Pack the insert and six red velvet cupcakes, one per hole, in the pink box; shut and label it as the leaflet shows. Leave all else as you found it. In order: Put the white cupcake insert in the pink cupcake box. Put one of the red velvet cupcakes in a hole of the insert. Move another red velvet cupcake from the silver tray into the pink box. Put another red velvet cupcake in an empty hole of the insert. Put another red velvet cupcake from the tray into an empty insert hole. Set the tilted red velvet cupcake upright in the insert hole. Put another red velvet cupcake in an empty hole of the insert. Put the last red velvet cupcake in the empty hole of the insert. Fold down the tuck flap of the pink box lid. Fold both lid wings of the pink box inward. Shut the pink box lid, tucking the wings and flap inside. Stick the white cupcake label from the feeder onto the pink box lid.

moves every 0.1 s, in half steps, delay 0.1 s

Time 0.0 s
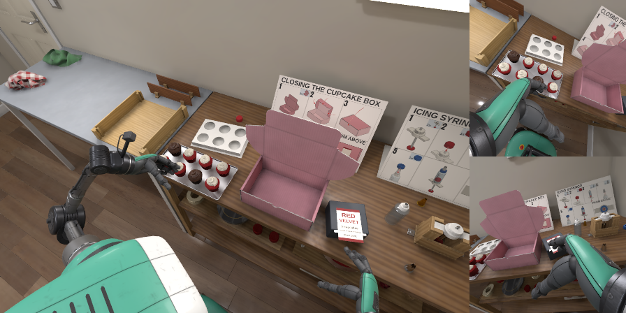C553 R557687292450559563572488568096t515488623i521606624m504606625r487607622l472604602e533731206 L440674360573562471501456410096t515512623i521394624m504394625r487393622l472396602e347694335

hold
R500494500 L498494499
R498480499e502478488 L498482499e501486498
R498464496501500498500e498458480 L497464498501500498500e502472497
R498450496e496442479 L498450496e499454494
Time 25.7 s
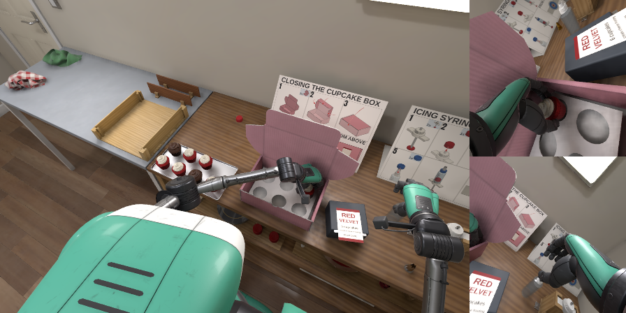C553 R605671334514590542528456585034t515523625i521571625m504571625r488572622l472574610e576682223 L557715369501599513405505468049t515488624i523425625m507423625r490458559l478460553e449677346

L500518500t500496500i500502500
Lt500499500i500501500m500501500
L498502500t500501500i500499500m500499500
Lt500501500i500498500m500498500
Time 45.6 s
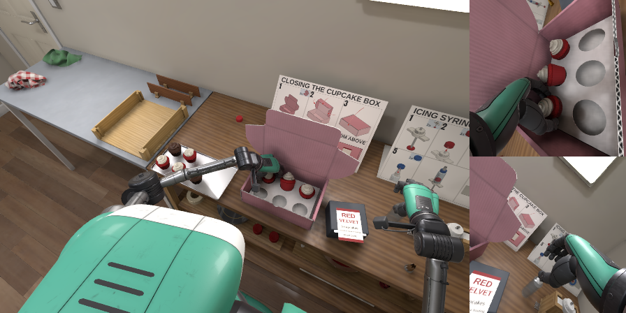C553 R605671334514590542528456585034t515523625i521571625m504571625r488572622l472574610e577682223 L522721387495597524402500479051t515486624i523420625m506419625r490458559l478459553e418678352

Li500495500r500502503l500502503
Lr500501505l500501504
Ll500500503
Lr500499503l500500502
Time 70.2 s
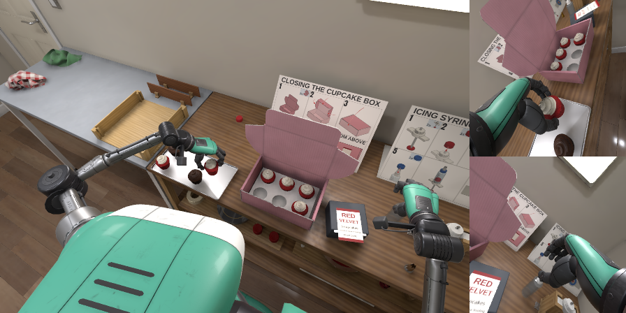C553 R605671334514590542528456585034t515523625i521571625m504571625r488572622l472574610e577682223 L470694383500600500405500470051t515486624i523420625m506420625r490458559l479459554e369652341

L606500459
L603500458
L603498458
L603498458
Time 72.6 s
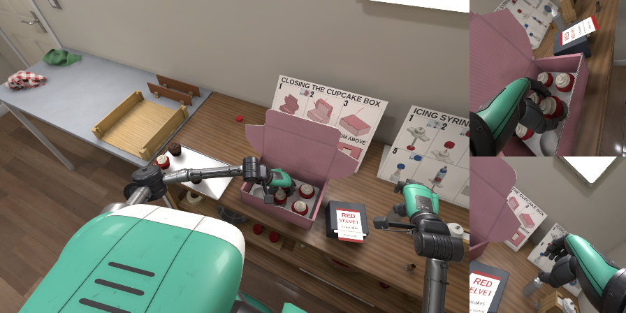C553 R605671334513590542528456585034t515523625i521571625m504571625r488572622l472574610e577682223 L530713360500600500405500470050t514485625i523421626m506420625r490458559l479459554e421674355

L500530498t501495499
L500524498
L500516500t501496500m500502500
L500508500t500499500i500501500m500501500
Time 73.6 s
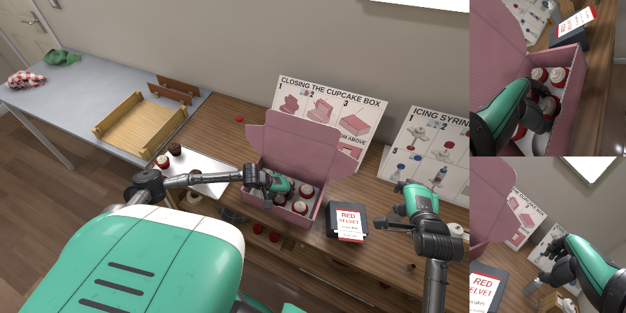C553 R605671334514590542528456585034t515523625i521571625m504571625r488572622l472574610e577682223 L529720360500600500405500470054t514487624i523418626m506418625r490458559l479459554e421677353

Lm500498500l500501502
Lr500500502
Lr500500502l500500502
Lt501500500r500500502l500500502
Lr500500502
Lr500500502l500500502
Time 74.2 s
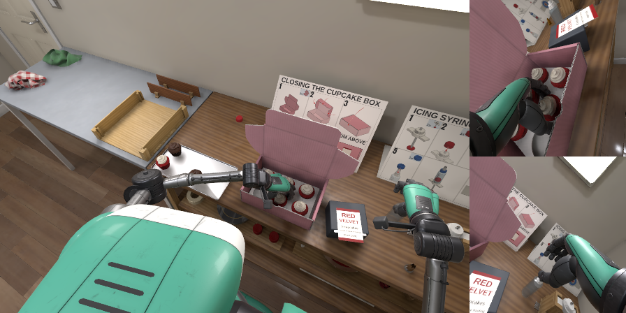C553 R605671334514590542528456585034t515523625i521571625m504571625r488572622l472574610e577682223 L529720360500600500405500470063t515492624i523414626m506414625r490458563l478460557e421677353

hold
L500494500r500501501
L502472501r500501501l501501501
L503444503
L499418504r500501501e506464517
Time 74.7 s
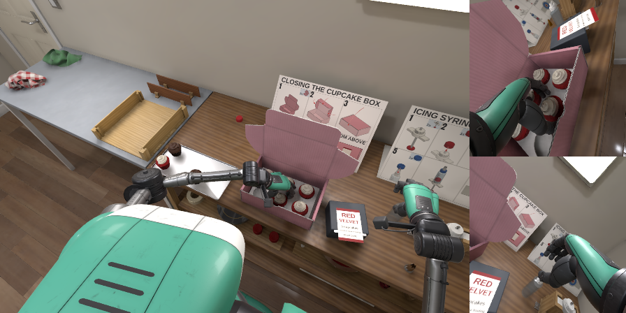C553 R605671334514590542528456585034t515523625i521571625m504571625r488572622l472574610e577682223 L530717361501600500405501470063t515492624i523414626m506414625r490459565l478460559e421676354

L489406505t500503500i500497500m500496500e498458519
L457424516t500506500i500494500m500493500e469464515
L422454528t500506500
L400480538
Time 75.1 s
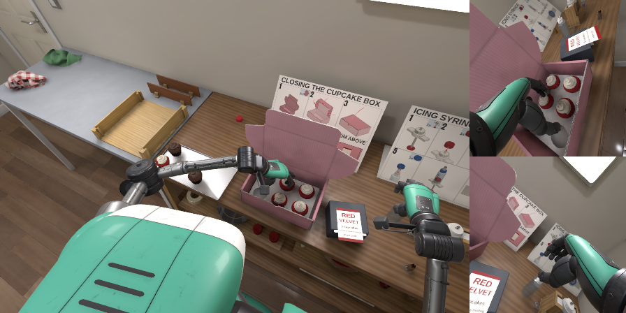C553 R605671334513590542528456585034t515523625i521571625m504571625r488572622l472574610e576682223 L524701363500600500405501470071t515496624i523410626m507410625r490460566l479461559e419669357

L393492541500498502500
L393498543
L395498543
L393498543498498500500
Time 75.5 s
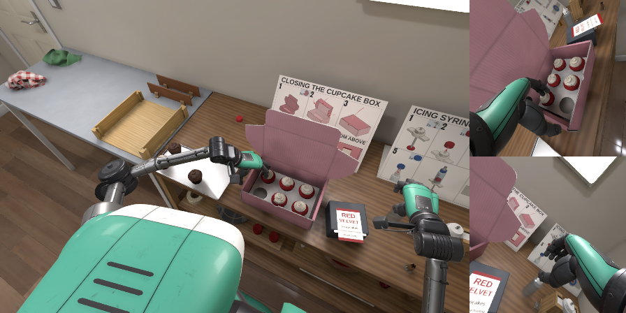C553 R605671334513590542528456585034t515523625i521571625m504571625r488572622l472574610e576682223 L503699372500600501405500469076t515498624i523408626m507408625r490460566l479461559e399666355

L393498543
L395496543
L395496543e423454460
L394498541500498502500
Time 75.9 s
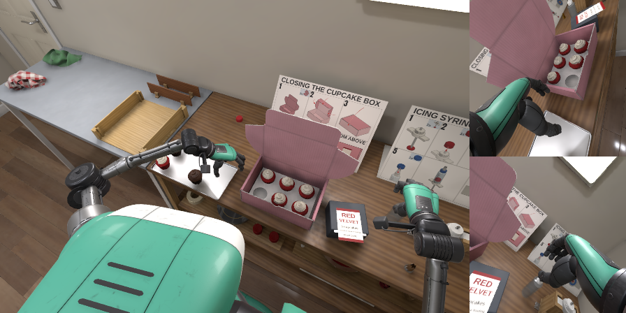C553 R605671334513590542528456585034t515523625i521571625m504571625r488572622l472574610e576682223 L481698381500600500405500468076t515498624i523408626m507408625r490460566l479461559e380660348

L395496543
L394498541500498500500
L395496543
L395496543
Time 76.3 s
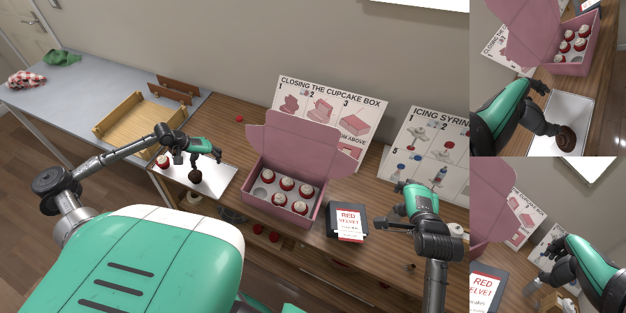C553 R605671334513590542528456585034t515523625i521571625m504571625r488572622l472574610e576682223 L459698390500600500406500466076t515498624i523408626m507408625r490460566l479461559e367650339

L397496542500498500500
L397496542
L397496542
L395496543500498500500
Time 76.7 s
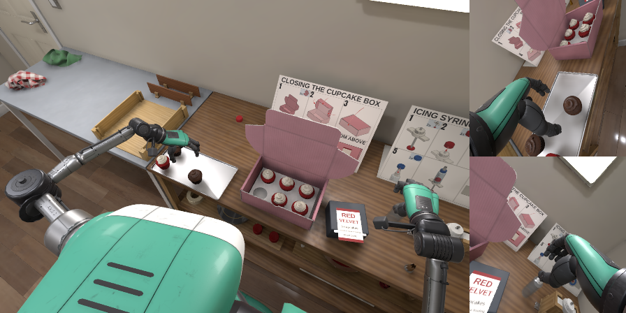C553 R605671334513590542528456585034t515523625i521571625m504571625r488572622l472574610e576682223 L438697399500600500406500465076t515498624i523408626m507408625r490460566l479461559e359642331

L395498543
L396500540
L402506539500498500500
L423522532
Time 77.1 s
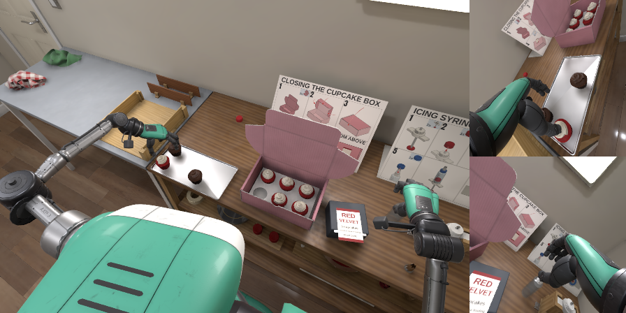C553 R605671334513590542528456585034t515523625i521571625m504571625r488572622l472574610e576682223 L416697408500600500407500464076t515498624i523408626m507408625r490460566l479461559e357638327

L448538522
L474540510
L491530504
L500514500
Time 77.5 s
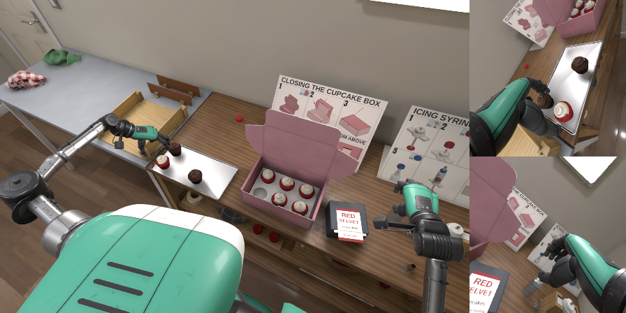C553 R605671334514590542528456585034t515523625i521571625m504571625r488572622l472574610e576682223 L406704412500600500407500464076t515498624i523408626m507408625r490460566l479461559e357639328

L502504500
hold
hold
L500524498
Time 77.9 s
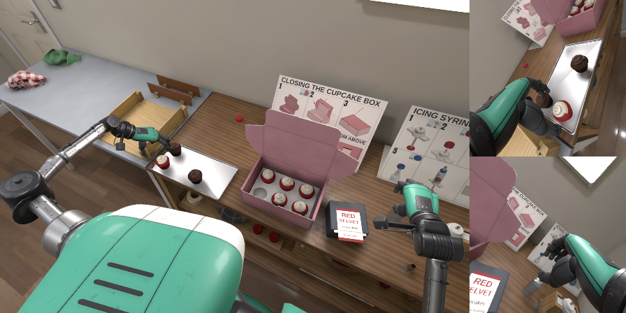C553 R605671334514590542528456585034t515523625i521571625m504571625r488572622l472574610e576682223 L406705412500600500407500463076t515498624i523408626m507408625r490460566l479461559e358640328

L501548494
L501564494
L500564498t500497500i500501500m500503500
L500550500t500492500i500506500m500508500
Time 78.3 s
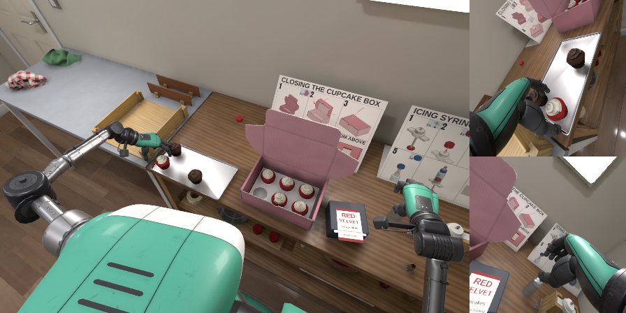C553 R605671334514590542528456585034t515523625i521571625m504571625r488572622l472574610e576682223 L406713411500600500407500463076t515498624i523408626m507408625r490460566l479461559e358641329

L500532500t500488500i500510500m500512500
L500512500t500488500i500510500m500512500
L500504500t500489500i500510500m500498500
L500500500t500499500i500499500m500501500
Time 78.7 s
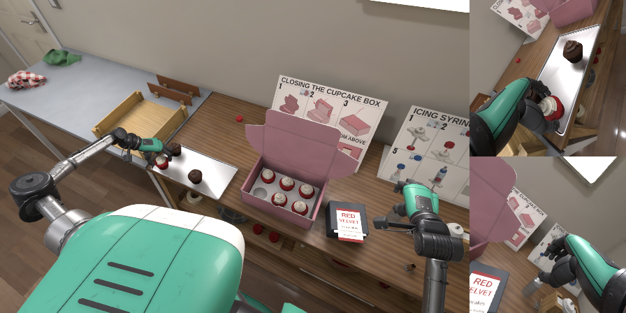C553 R605671334514590542528456585034t515523625i521571625m504571625r488572622l472574610e576682223 L406721411500600500407500464057t515489625i523418626m506417626r490460566l479461559e359644330

Lt500496499i500499499m500503499r500500498l500500498
Lr500500497
Lt501495500i500502500m500505500l501500497
L500494500t500494500i500503500m500505500r500500497
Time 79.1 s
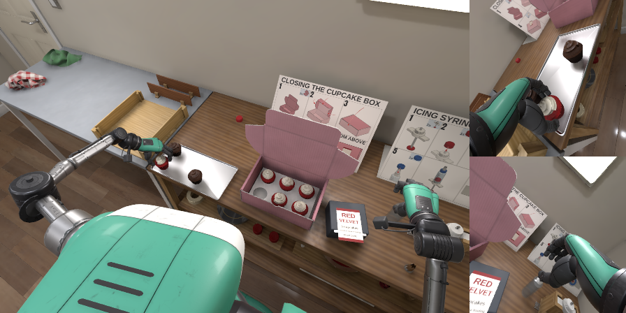C553 R605671334514590542528456585034t515523625i521571625m504571625r488572622l472574610e576682223 L406721411500600500407500464056t515488624i524417625m506417625r490460564l478461558e359644330

L500470500r500500497l501499498
L502442500l500499498
L503412497t500494500r500499498
L511398493
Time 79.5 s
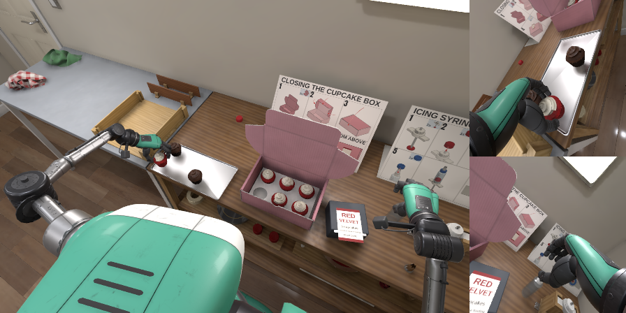C553 R605671334514590542528456585034t515523625i521571625m504571625r488572622l472574610e576682223 L407714411500600500407500463054t515488624i524419625m507418626r490460561l479460555e358642329

L535402484
L564422475
L588454465498500500500
L600480461
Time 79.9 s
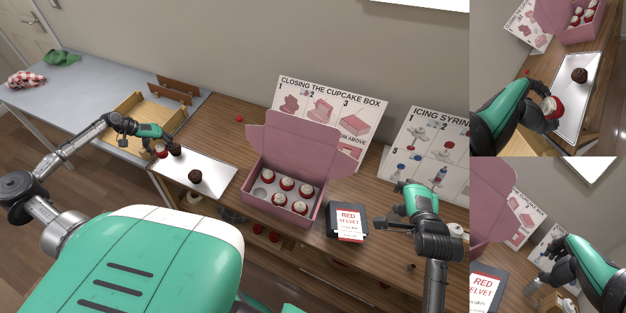C553 R605671334514590542528456585034t515523625i521571625m504571625r488572622l472574610e576682223 L416695407500600500407500463053t515487625i524419625m507418626r490459560l479460554e357637326

L605496457t500494499i500502500m500505499r500499499l500500499
L605500457500500500500
L607500457
L607500457
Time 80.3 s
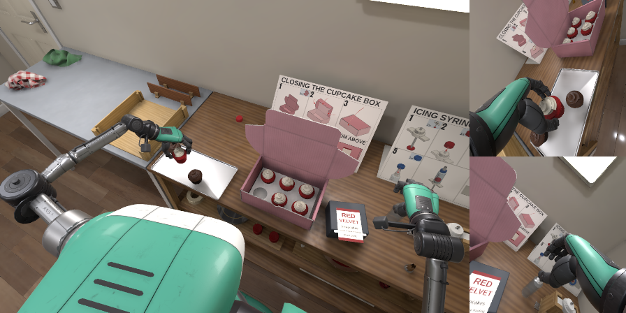C553 R605671334514590542528456585034t515523625i521571625m504571625r488572622l472574610e576682223 L435694399500600500407500463052t515486624i524419625m507419625r490458559l478460554e358639329

L607500457e529538538
L605500457
L605498457
L605500457
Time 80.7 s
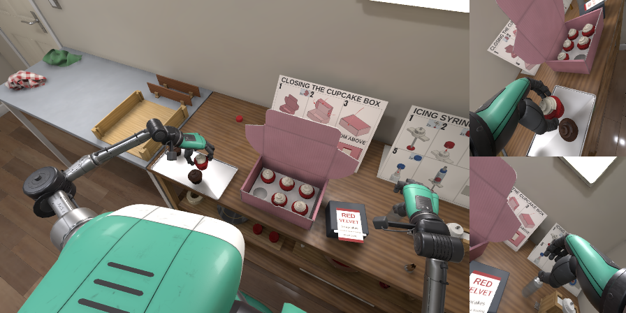C553 R605671334514590542528456585034t515523625i521571625m504571625r488572622l472574610e576682223 L457694390500600500407500464052t515486624i524419625m507419625r490458559l478460554e364647336

L607500457
L607498457500498500500
L607498457
L606498459500500500500i500503500m500505499e586532544
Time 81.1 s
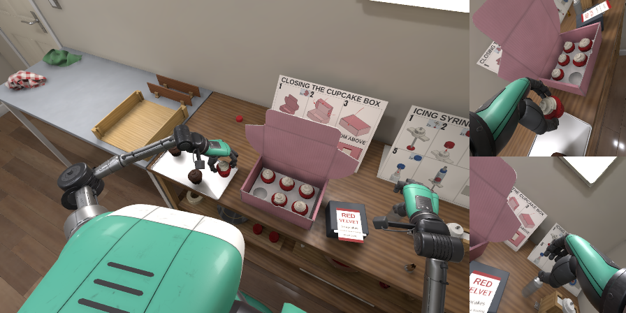C553 R605671334514590542528456585034t515523625i521571625m504571625r488572622l472574610e577682223 L482694380500600500407500463051t515485624i524419625m507419625r490458559l478460554e377657346

L605500457e590526541
L603500458
L592512464
L576518474
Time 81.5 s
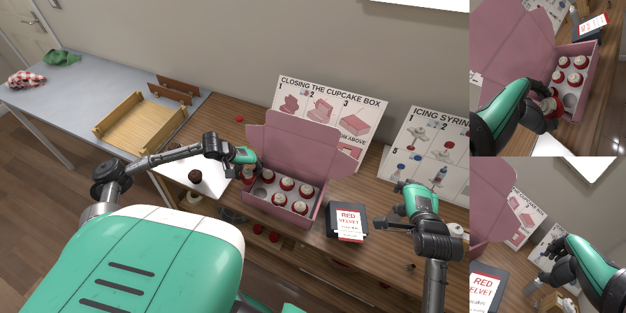C553 R605671334514590541528456585034t515523625i521571625m504571625r488572622l472574610e577682223 L501694372500600500407499463050t515486624i524421625m507420625r490458559l478460554e396664355

L544526486
L517528494
L502518501
L500506500
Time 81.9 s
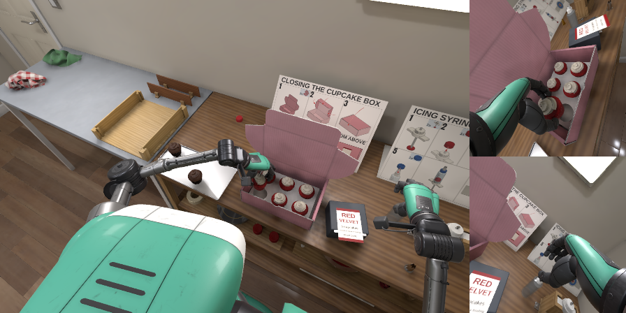C553 R605671334514590542528456585034t515523625i521571625m504571625r488572622l472574610e577682223 L512699369500600500407500464050t515486624i524421625m507420625r490458559l478460554e405667356

hold
hold
L500520502
L503540503
L503556503
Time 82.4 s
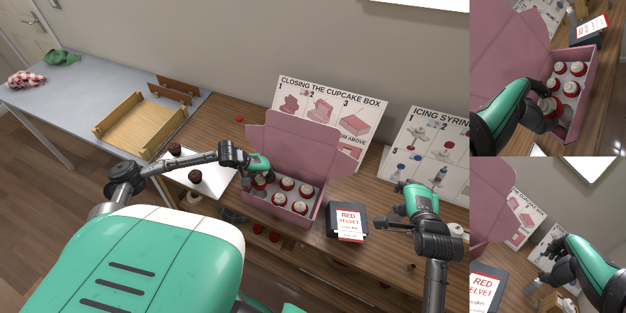C553 R605671334514590542528456585034t515523625i521571625m504571625r488572622l472574610e577682223 L512700369500600500407500464050t515486624i524421625m507421625r490458559l478460554e405668356

L501560504
L500554502
L500544500
L500532500
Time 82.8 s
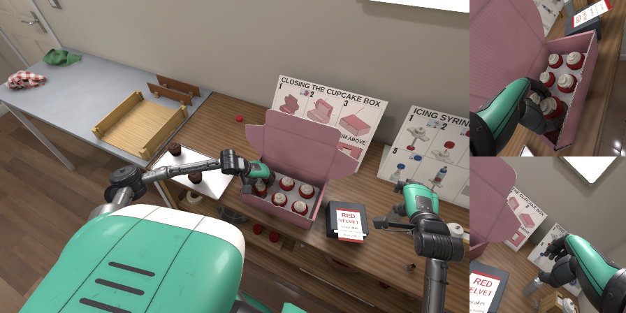C553 R605671334514590542528456585034t515523625i521571625m504571625r488572622l472574610e577682223 L512713369500600500407500464050t515486624i524421625m507421625r490458559l478460554e405673354

L500530498
L500522500t499494500m500503500
L498516500t499496500i500501500m500502500
L498508500500498500500t500499500i500501500m500501500
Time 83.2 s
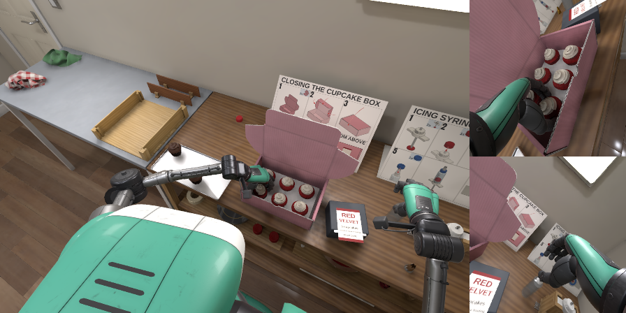C553 R605671334514590542528456585034t515523625i521571625m504571625r488572622l472574610e577682223 L512719369500600500407500464050t515485624i524421625m507421625r490458559l478460554e405675353

Lt501501500i500499500m500500499
Lt501502500i500498500m500499500
L500500500t500502500i500497500m500498500
Lt500503500i500497500m500497500
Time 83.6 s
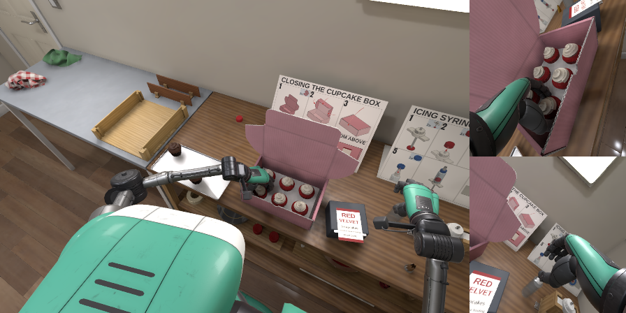C553 R605671334514590542528456585034t515523625i521571625m504571625r488572622l472574610e577682223 L512720369500600500407500463052t515487624i524420625m507420625r490458559l478460554e405675352

Lt500505500i500495500m500495500r500500501l500500501
Lr500500502l500501502
Lt500503500r499499503l501502503
Lr499499503l501502503
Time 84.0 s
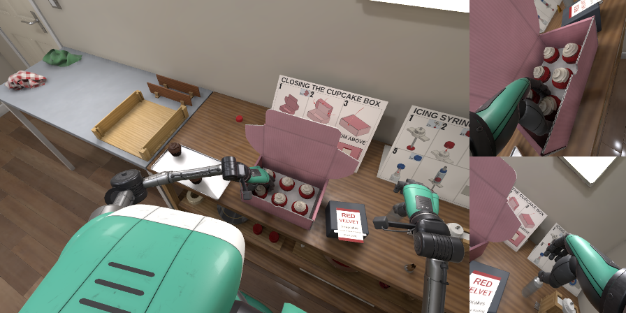C553 R605671334514590542528456585034t515523625i521571625m504571625r488572622l472574610e577682223 L512720369500600500407500463062t515491624i524415625m507415625r490458560l478460555e405675352

Lr500500502
Lr500500502l500500502
hold
Lr500500502
Lr500501501l500499501
hold
Rt500496500i500505501m500502500r500499499 Lr500501501
Rt500486502i501517503m500511502r500487493l501494499
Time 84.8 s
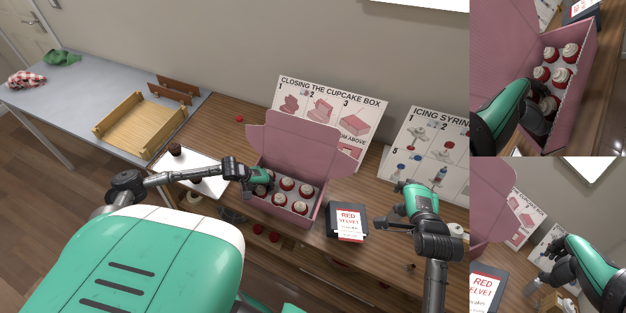C553 R605671334514590542528456585034t515523625i521571625m504571625r488572622l472574610e577682223 L512720369500600500407500463063t515492624i524414625m507414625r490458565l478461559e405675352

Rt500474500i502524501m501523501r501473477l504478489 Lr500501501
Rt500471499i503528498m502530500r502470458l507465469 Lr500501501
Rt500478497i502519496m502525498r502482454l505472459
Rr501494471l502488463
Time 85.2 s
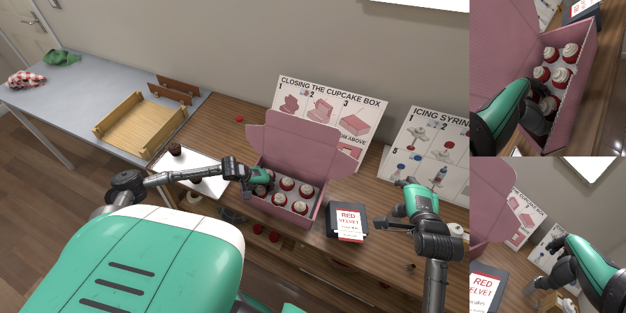C553 R605671334514590542528456585079t515500626i523595627m505592627r489545599l477551598e577682223 L512720369500600500407500463063t515492624i524414625m507414625r490459566l478461559e405675352

Rl500499479
Rr500500498
R497498503t500502501i500493501m500497500r500501496l500500497 L500494500
R486486520496502501500t500508501i500487501m500491500 L502472501e504484507
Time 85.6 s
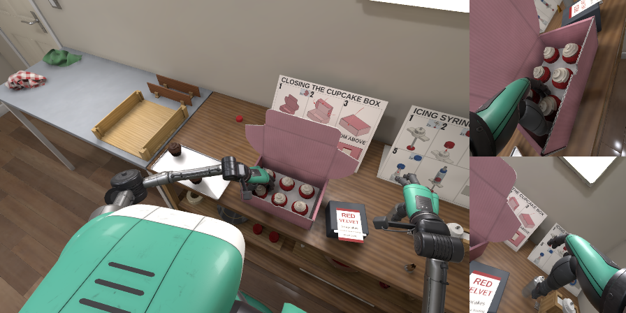C553 R605671334514590542528456585096t515488623i524606624m506606625r490539570l478539561e577682223 L512720369500600500407500463063t515492624i524414625m507414625r490460566l478461559e405675352

R471474542494506501500t500512501i500485501m500487500 L505444503
R458460565492508502500t500513501i500487500m500488500r500500499 L504418501
R449456580491510504500i500488500m500488500e521476610 L502406500t500497500i500503500m500503500
R446448584489510505500i500488500m500488500e511478629 L495398505495496495500t500491500i500509500m500508500
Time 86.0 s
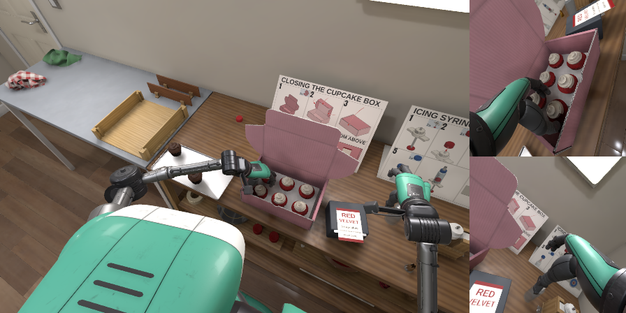C553 R600666341514592538532460586078t515499625i524590625m506594625r490540566l478539560e581678232 L513710370500600500407500463063t515492624i524414625m507414625r490460566l478461559e406671354

R442448585489510505500t500502498i500488500m500488500 L486406511492490492500t500487500i500512500m500512500
R441448583491510504500t500507499i500489500m500488500 L474428520487482487500t500488500i500512500m500512500
R441450581491510504500t500510500i500495500m500488500 L466452528483476481500t500498500i500501500m500504500
R447460574492508502500t500511500i500496500m500495500 L462470531480472478500t500497500i500502500m499502500r500500499l501500499
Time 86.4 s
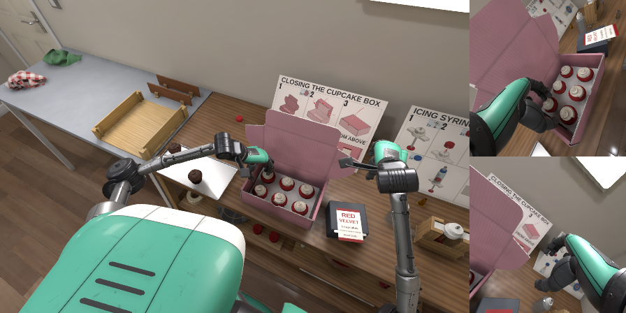C553 R589656358513595529540468586057t515506625i524575625m506580625r490540566l478539560e581673258 L511692372506600495410503456041t515481624i524426625m507425625r490460566l478461559e404666356

R453474562496506501500t500511500m500495500 L461476534481472478500t500501500i500503500m500502500r501500500l501500500
R467488545t500502500i500499500m501500500 L463478533481472480500t500497500m500504500r500500501
R478496528t501508499i499494499m500493499r500500499l501500499 L464476531481472480500t499500500i500501500m500501500r500500501l500500501
R491498512500500500500t500501500i500499500m500499500r500499500l501500500 L464476531481472480500t500494499i500502499m500502499r499500499l500500499e450486481
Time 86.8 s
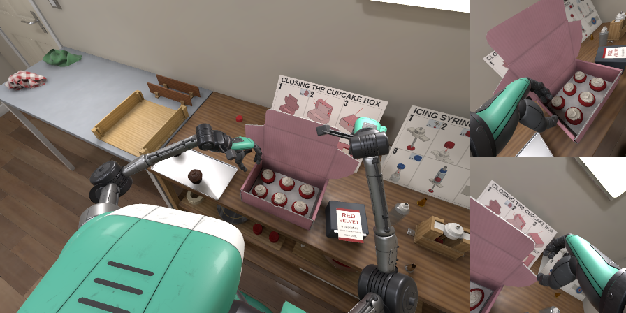C553 R579650372513596524544473585039t515518625i524571625m506572625r490540566l478539560e576666275 L503686379523596484422509438036t515480624i524429625m507429625r491460566l479461559e393666353

Rt500503500r500500501 L462478531481472480500t500498500i500501500m500501500r500500499l500500501
Rt501513498i500496499m500496499r500500499l500500499 L462476531481472480500l500500501
Rt500503500i500502500m500501500r500501500l500501500 L462478531481472478500t500497500i499502500m500503500r500500498l500500499
Rl500501500 L462478531481472478500t500499500i500501500m500501500r500500501l501500500
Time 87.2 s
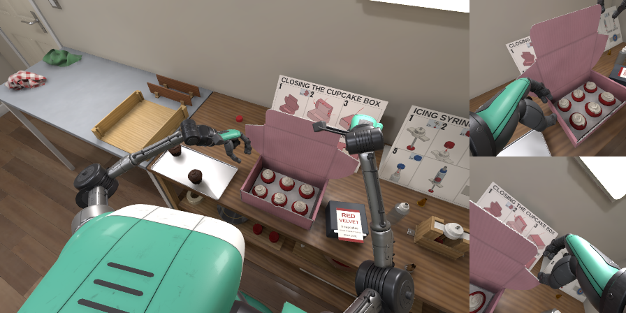C553 R578650373513596524544473585035t515520624i524570625m506571625r490540566l479539560e575666277 L497682384538590478435510425031t515476624i524430625m507430625r490460566l479461559e383663349

Rt499495501r500500501l500500501 L462478531481472480500r500500501l501500500
L462478531481472480500i500499500m500499500l500500501
L462478531481472480500
L464478529481474480500
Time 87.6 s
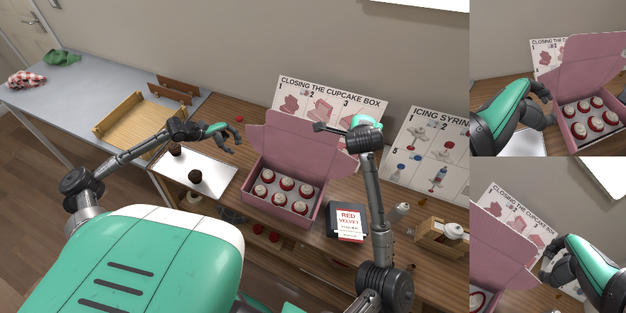C553 R578650373513596524544473585034t515523624i524571625m506571625r490540566l479539560e575666277 L489676392558578476455506411029t515475624i524431625m507431625r490460566l479461560e375660344

L465480527483474479500
L474486520486480485500
L485490514492488492500
L494494508497494497500
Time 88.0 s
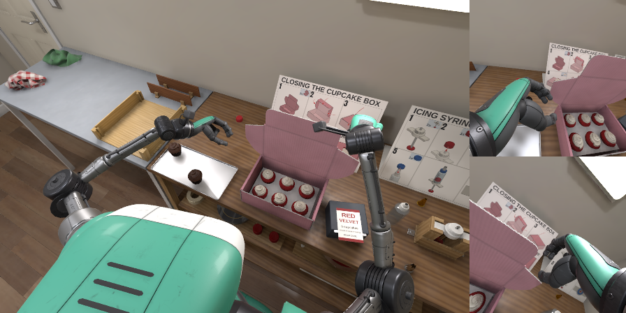C553 R578650373513596524544473585034t515522624i524571625m506571625r490540566l478539560e575666277 L483672397572566478472499404030t515475624i523431625m507431625r490460566l479461560e369656340

hold
hold
L500500498
hold
Re482518512
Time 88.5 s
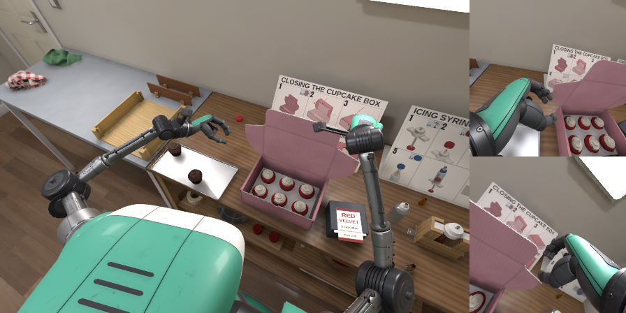C553 R578650373513596524544473585034t515522624i524571625m506571625r490540566l478539560e575666277 L482671398573565480475498403030t515475624i523431625m507431625r490460566l479461560e369656340

R500500500e463536527
Re450542534
Re446538535
R498500500e443532536
